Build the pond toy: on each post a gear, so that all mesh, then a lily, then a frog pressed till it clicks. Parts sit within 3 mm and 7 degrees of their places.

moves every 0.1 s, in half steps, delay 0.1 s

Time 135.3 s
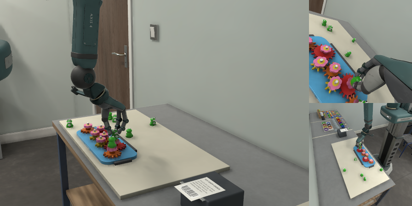C516 R466606528500600500578500562014t515530624i524558626m506560625e447465508

R500528500t502516495i499491497m499493497
R500528500
R498522498
R498522498
hold
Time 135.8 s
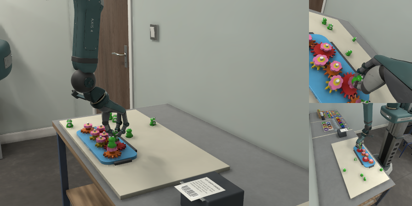C516 R466609528501600501578499562008t516533623i525555625m505558623e448469509

hold
R498506500
R500494500
R502492500
Rt500511497i498494498m501497499
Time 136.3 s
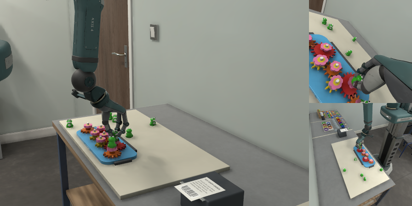C516 R466609528500600500578500562009t516533623i525555625m505558624e448468508

Rt500513496m501496498
hold
Rt501510497i498494498m500496499
R500498500t500503499i499498499m500499499
R500500500t500499500i500501500m500501500
Rt501497500i500503500m500503500
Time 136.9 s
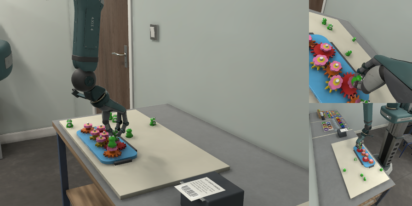C516 R466608528500600500578500562009t515533624i524556625m506558624e448468508

R500496500t501495500i500505500m500505500
R500492500t500486500i501514500m500515501
R500488500t499485500i499517500m500515501
R500476502t499492500i499512500m500509501
R504462510500498500500t500499501i499505500
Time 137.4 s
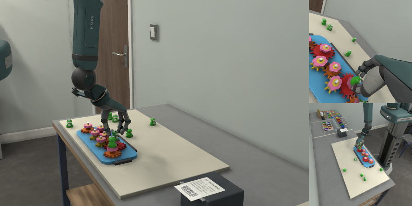C516 R466607528500600500578500562036t515520624i525570626m506572625e447466508

R518460535500494500500
R531468565500492500500t500502500
R540482586500490502500
R544494600500490500500
R546500602500490500500
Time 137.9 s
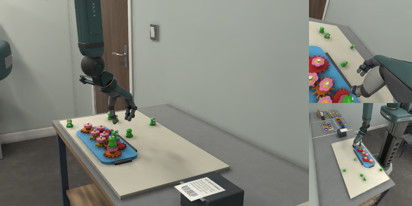C516 R472599541500600500575500566040t515519624i524575626m506574625e442459509

R546498600500492500500
R546498602500492500500
R546500602502492498500
R544504600502492498500
R544510598502494500500
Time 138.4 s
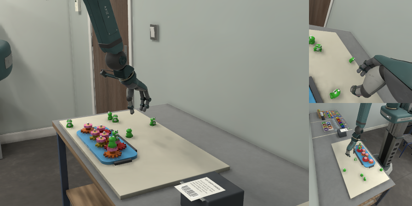C516 R485599569500600499569501572040t515519624i524575626m506574625e440468516

R544518596502496500500
R542528590502496500500
R533542573502496498500
R524552553502496498500
R513544529
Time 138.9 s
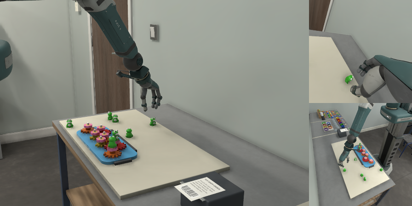C516 R496605594499600500565501576040t515519624i524575626m506574625e441488523

R506530510
R502514500
hold
hold
R500514498t500504500i500494500m500495500
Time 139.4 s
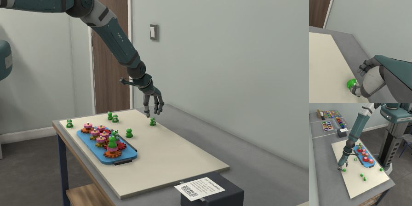C516 R498612598500600500565500576040t515519624i524575626m506574625e441499524

R500528498
R500530498t500504500i500494500m500495500
R500522500500500500500t500504500i500494500m500495500
R500514498i500494500m500495500
Rt500504500i500494500m500495500
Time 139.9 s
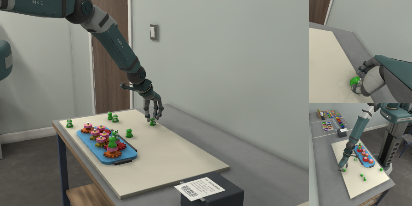C516 R498618597500600500565500576029t515524624i524567626m506568625e441504524

Rt500504500i500494500m500495500
Rt500504500i500494500m500495500
Rt500504500i500494500m500495500
Rt500499500m501500500
Rt500504499i499498499m500499499
